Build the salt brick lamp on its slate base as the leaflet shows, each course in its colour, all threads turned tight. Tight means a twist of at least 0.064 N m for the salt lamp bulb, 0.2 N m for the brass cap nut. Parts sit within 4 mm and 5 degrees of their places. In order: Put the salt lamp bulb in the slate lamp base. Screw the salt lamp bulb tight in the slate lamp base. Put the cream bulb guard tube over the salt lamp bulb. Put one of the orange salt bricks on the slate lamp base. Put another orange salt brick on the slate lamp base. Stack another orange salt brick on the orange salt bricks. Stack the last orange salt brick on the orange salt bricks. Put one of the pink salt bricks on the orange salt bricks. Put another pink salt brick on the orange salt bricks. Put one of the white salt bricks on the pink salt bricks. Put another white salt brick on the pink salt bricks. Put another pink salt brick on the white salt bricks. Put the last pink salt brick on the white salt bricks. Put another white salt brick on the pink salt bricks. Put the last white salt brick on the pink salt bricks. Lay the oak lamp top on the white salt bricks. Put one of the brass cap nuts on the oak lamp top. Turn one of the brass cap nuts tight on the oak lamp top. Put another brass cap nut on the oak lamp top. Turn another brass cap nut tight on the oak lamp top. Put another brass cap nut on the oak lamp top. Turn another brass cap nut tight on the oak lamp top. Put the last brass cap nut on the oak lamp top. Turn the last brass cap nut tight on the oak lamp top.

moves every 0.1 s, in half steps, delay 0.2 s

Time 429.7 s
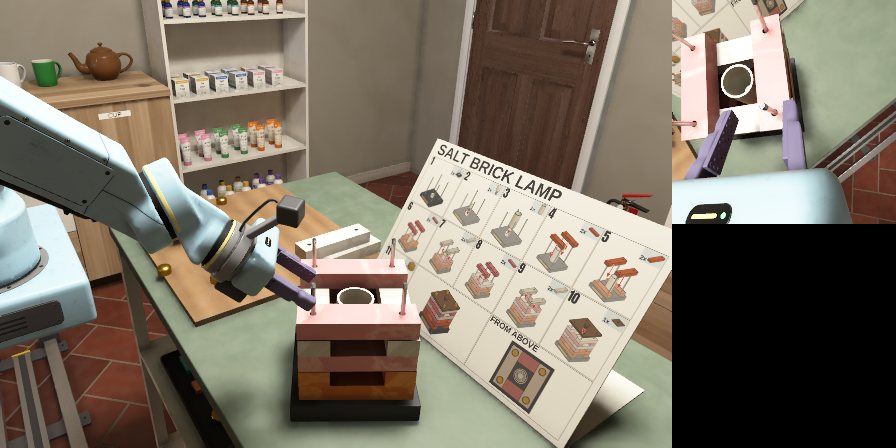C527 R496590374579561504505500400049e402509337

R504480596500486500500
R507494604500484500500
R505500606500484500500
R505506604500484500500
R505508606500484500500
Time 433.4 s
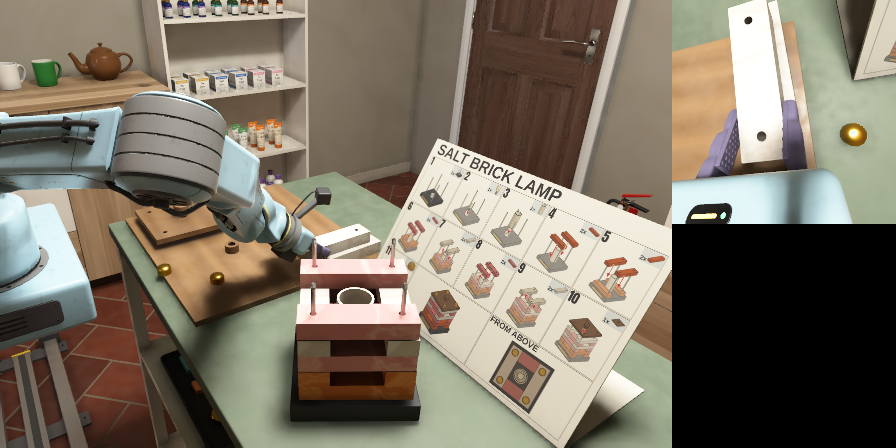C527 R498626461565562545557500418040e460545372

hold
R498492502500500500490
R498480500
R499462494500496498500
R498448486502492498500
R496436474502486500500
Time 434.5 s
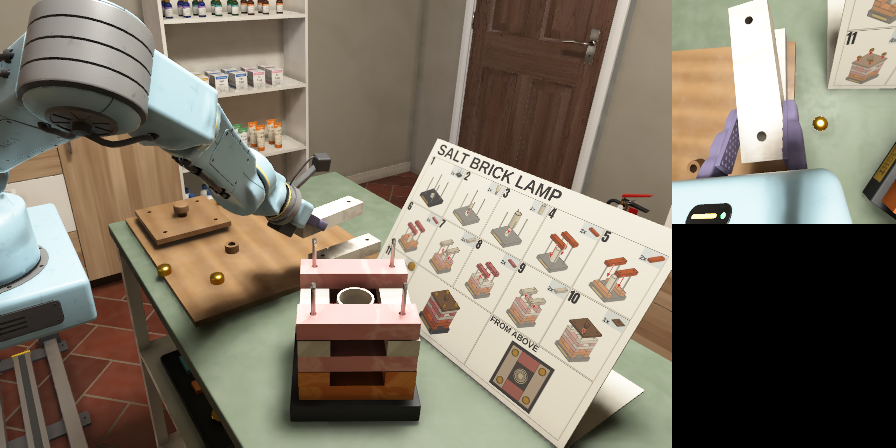C527 R497606451555562556571500430040e448524364

R492438426500468500500
R491444422500468500500
R490448417502470500500
R492454414502470500500
R493462410502470500500
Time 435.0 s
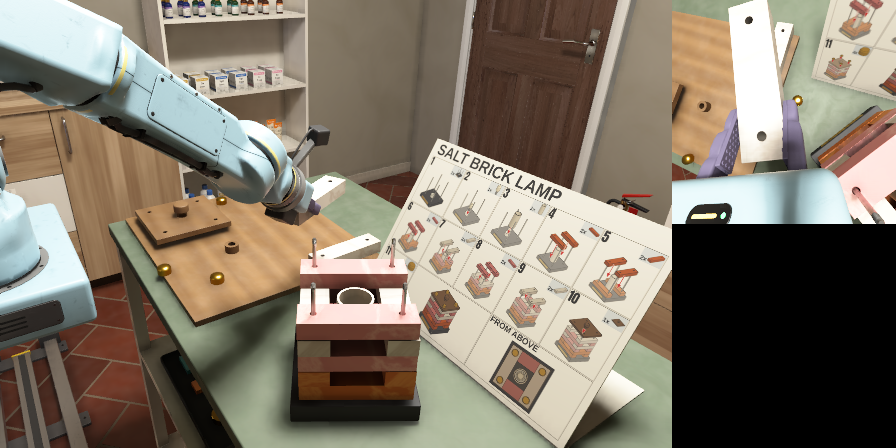C527 R494589431536562569589500454040e427511351

R491468410502470500500
R491476406502470500500e470526462
R491482406502470500500
R491488406502470500500
R492492414502472500500
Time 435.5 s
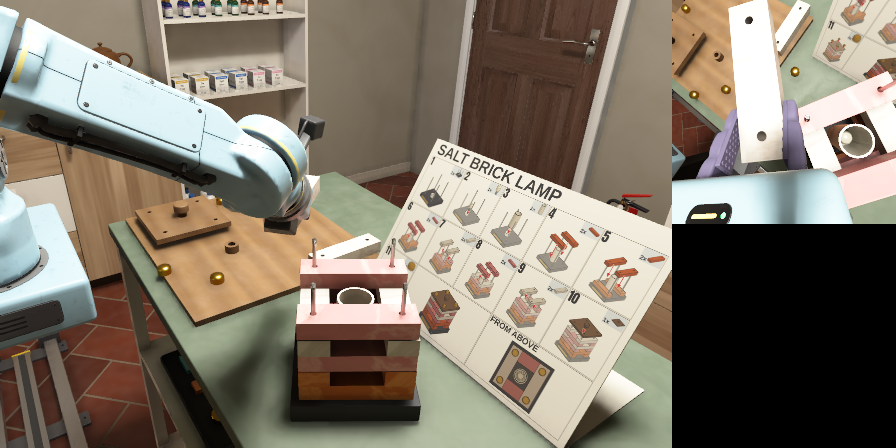C527 R491580406515562577598499482040e414512341

R494496432500478500500
R497500452500486500500
R499500476
R499500492502498502500
hold
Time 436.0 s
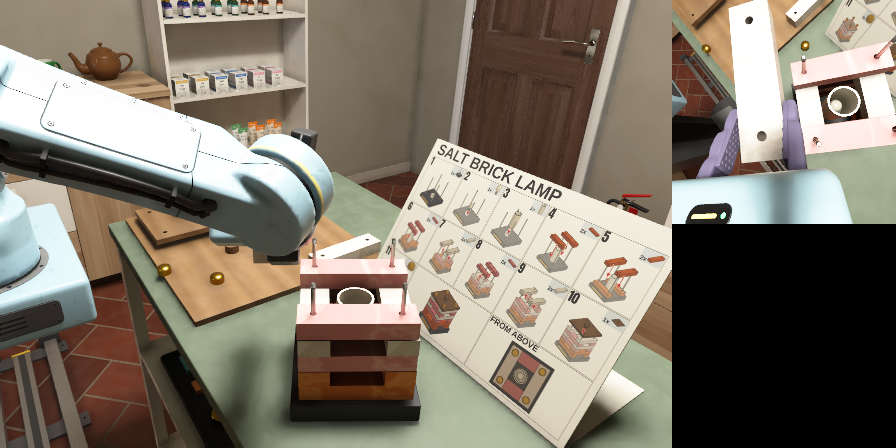C527 R489578387499562578600499502040e413518336

hold
hold
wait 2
R520504495502500500500
R539510488
R550516485e541538502
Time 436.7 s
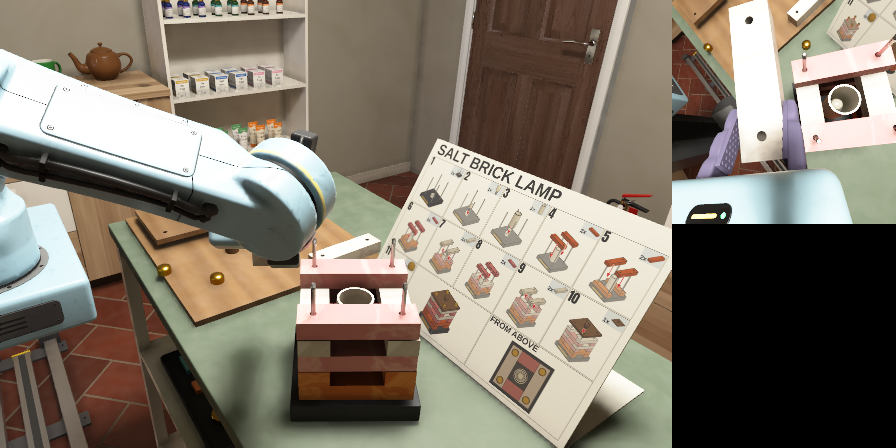C527 R489579387498562579600499503040e413519336

R552518484502502500500
R539518488
R520514495502500500500
R506506499
hold
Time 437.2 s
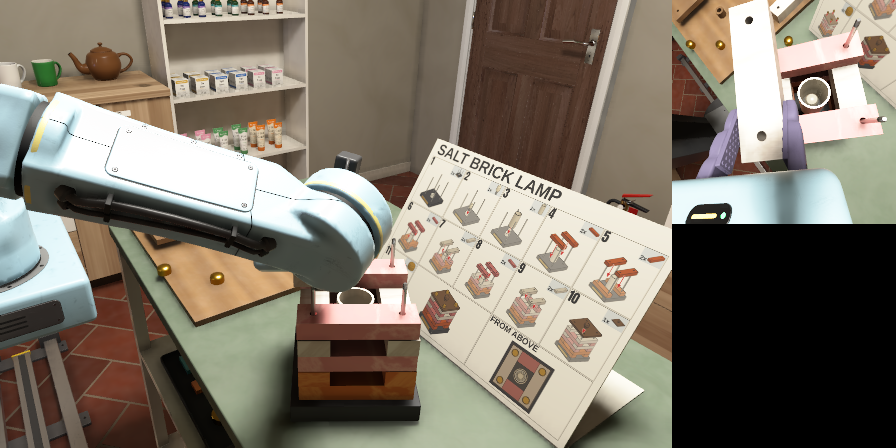C527 R501584383499561579600499502040e423527337

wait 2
R500500500
R500504500
R500508498
R500508498502500502500
R500508500
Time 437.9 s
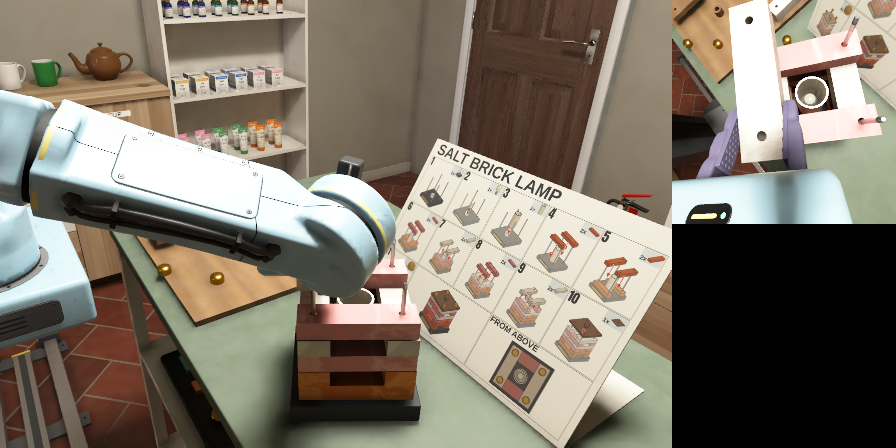C527 R501585383499561579600499503040e424528337

R500508500
R498506500
hold
hold
hold
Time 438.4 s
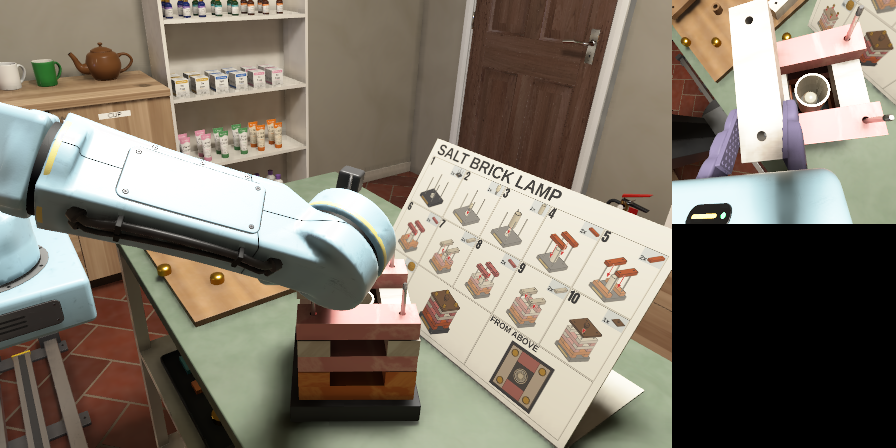C527 R501587383498560580600499503040e424530337

R500508500500500500500
R500518500
R500528500
R500534500500500500500
R500528500
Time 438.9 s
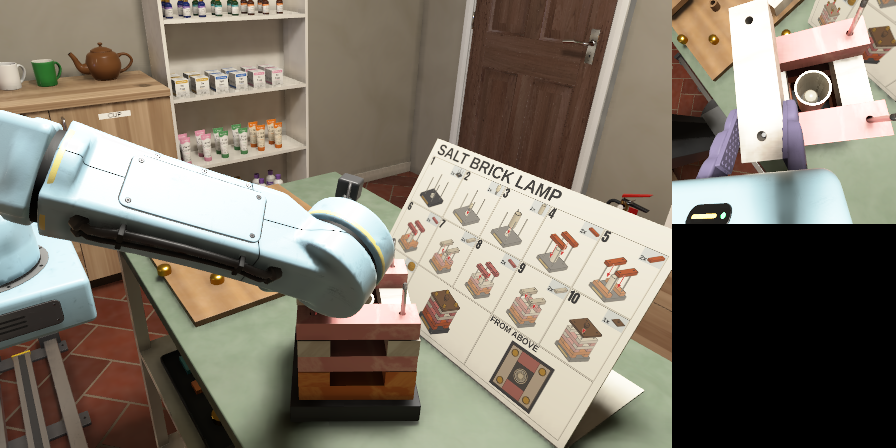C527 R501590383499561579600499502040e425531336

R500518500
R500510500e499512496
R500506500e500508498
Re500502500
hold
